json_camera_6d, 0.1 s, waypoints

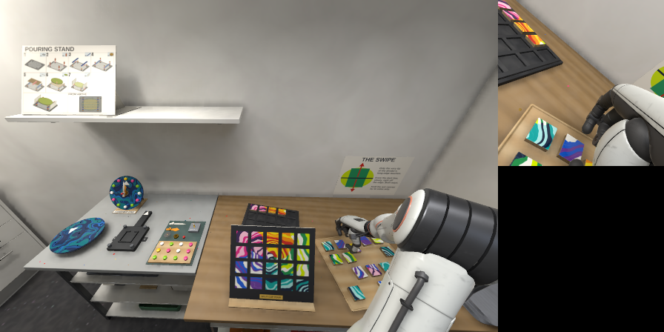R 464 369 814, 1 86 51, -6 -51 86, 27, tips 23 33 155, 24 100 157, 9 62 105, -14 57 94, -30 55 84. Base. Camera 792, 0 -87 -50
{"arm": {"position": [0.464, 0.369, 0.814], "rotation": [-0.998, 0.035, -0.043, -0.055, -0.505, 0.861], "gripper": 0.027, "thumb": [0.023, 0.033, 0.155], "index": [0.024, 0.100, 0.157], "middle": [0.009, 0.062, 0.105], "ring": [-0.014, 0.057, 0.094], "little": [-0.030, 0.055, 0.084]}, "base": [0.000, 0.000, 0.000]}

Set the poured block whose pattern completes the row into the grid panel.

{"arm": {"position": [0.481, 0.418, 0.790], "rotation": [-0.983, 0.100, -0.156, -0.185, -0.497, 0.848], "gripper": 0.028, "thumb": [0.024, 0.033, 0.155], "index": [0.024, 0.100, 0.157], "middle": [0.009, 0.062, 0.104], "ring": [-0.014, 0.057, 0.093], "little": [-0.030, 0.055, 0.084]}, "base": [0.000, 0.000, 0.000]}
